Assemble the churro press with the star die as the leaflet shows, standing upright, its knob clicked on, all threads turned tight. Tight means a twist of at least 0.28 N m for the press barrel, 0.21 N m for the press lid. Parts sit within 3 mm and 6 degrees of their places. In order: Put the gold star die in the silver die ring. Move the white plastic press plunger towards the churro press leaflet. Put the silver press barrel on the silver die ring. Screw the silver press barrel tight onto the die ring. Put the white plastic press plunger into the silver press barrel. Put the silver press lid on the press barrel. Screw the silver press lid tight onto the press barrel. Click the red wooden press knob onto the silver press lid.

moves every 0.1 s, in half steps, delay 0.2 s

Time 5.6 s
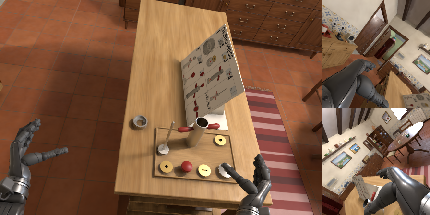C551 R589656331471512595596502529096t515488623i521606624m504606625r487607622l472604602e612706235 L451661342561516578577509437096t515512623i521394624m504394625r487393622l472396602e435714236

hold
R500492500 L500492500e522500506
R500478500e500480500 L500478500e555496513
R502464501e500466497 L502464501e572484518
R502466501e500462494 L502466501e569476515
R502478501e500472494 L502478501e559480514
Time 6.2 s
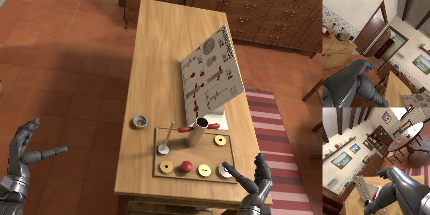C551 R589652331471512595596501529096t515488623i521606624m504606625r487607622l472604602e612703235 L451657342561515578577509437096t515512623i521394624m504394625r487393622l472396602e444713238

Le542494510
hold
hold
L499498502
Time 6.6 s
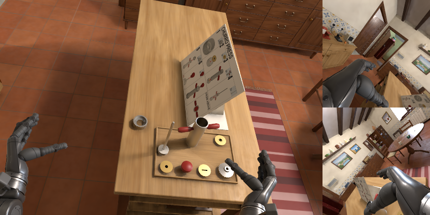C551 R589649331471512595596502529096t515488623i521606624m504606625r487607622l472604602e612699234 L452654342561516577577509437096t515512623i521394624m504394625r487393622l472396602e452710240

hold
hold
B503504502
B509511506
B516520511
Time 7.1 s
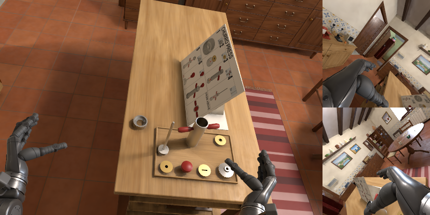C551 R589649331471512595596502529096t515488623i521606624m504606625r487607622l472604602e611699235 L451654342561516578577509437096t515512623i521394624m504394625r487393622l472396602e452711241

B523529516
B529537520
B535543523
B538548526
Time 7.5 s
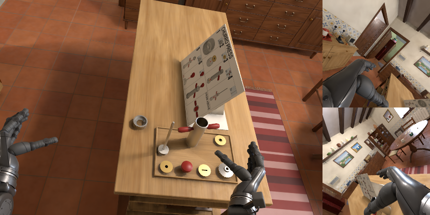C551 R577649342468512594595502532096t515488623i521606624m504606625r487607622l472604602e600699249 L439654347558516580580509440096t515512623i521394624m504394625r487393622l472396602e441711248

B540552528
B542554529
B542554529
B541553529
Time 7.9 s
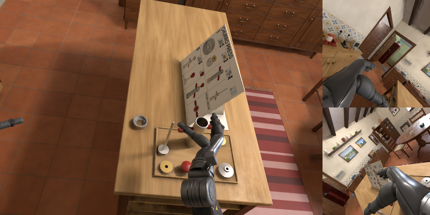C551 R553649362462512592592502538096t515488623i521606624m504606625r487607622l472604602e584699268 L414654358553516583583509446096t515512623i521394624m504394625r487393622l472396602e425711257

B539550527
B537546525
B532540522
B526533518
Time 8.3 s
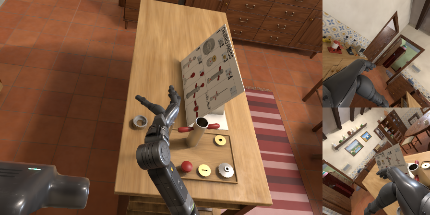C551 R516649387453512588588501547096t515488623i521606624m504606625r487607622l472604602e555699298 L379654370545516588588509453096t515512623i521394624m504394625r487393622l472396602e397711272

B520525514
B514517509
B506508504
hold
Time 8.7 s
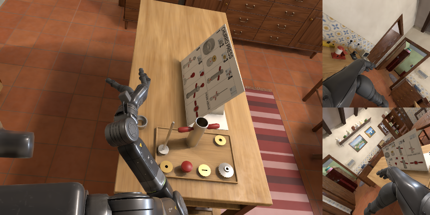C551 R496649398449512585586501551096t515488623i521606624m504606625r487607622l472604602e541699310 L359655375541516590590509458096t515512623i521394624m504394625r487393622l472396602e385711277

hold
hold
hold
hold
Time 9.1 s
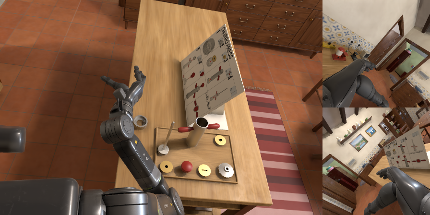C551 R495649398449512585586502551096t515488623i521606624m504606625r487607622l472604602e540699310 L359654375540516590590509458096t515512623i521394624m504394625r487393622l472396602e384711277

hold
Ri498500500m500487500r500495501
Ri496500500m500461491r500472499l501485506
Ri495500500m501444468r501440477l505454502
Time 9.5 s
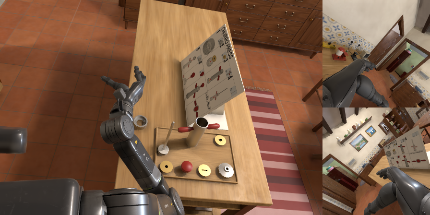C551 R495649399449512585586501551096t515488623i521606624m504606625r487607622l472604602e540699310 L358654375540516590590509458096t515512623i521394624m504394625r487393622l472396602e384711277

Rm502455454r502442452l507437477
Ri498500500m502478461r505468448l506454454
Rr502494469l504483460
Rr500500490l501499482
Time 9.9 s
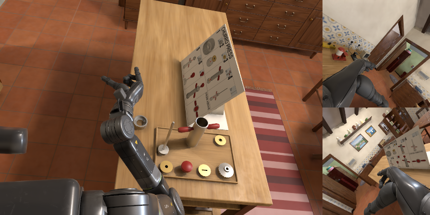C551 R495649399449512585586502551072t515488623i516604624m505546587r490542587l477545593e540699310 L359654375540516590590509458096t515512623i521394624m504394625r487393622l472396602e384711277

Rm500500498r500500498l500501494
Rr500500498l500501496
Li501500500r500505501
Rr500500499 Lm501500500r500528499l501515506
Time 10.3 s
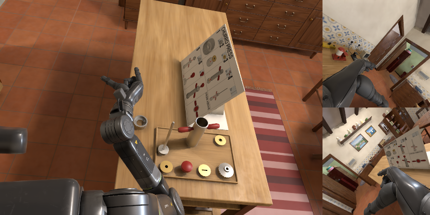C551 R495649399449512585586502551072t515488623i515605624m506544575r490540568l478538563e540699310 L359654375540516590590509458096t515512623i521394624m504394625r487393622l472396602e384711277

Li502500500m502500500r501560478l505546502
Rl501500500 Lr502558452l507563477
Lr504533448l506546454
Lr502507467l503517460
